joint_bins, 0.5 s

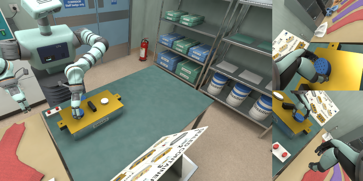R joints 113 92 -94 127 -127 73 -134, 496 -261 978, -3 0 -100, 100 1 -3, 34, tips 13 16 104, 18 63 105, 3 63 105. L joints 111 26 -87 68 94 -63 65, 636 -78 935, 0 0 -100, -90 44 0, 50, tips 13 -7 105, 18 -69 105, 3 -69 105. Torso joints 174. Base. Camera 1175 -193 1517, -55 52 -65, 65 76 6

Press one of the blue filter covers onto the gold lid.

128 127 128 127 128 127 128 109 128 128 128 128 128 128 128 128 128 124 126 127 126 124 131 128 111 128 128 128 128 128 128 128 128 128 128 128 128 128
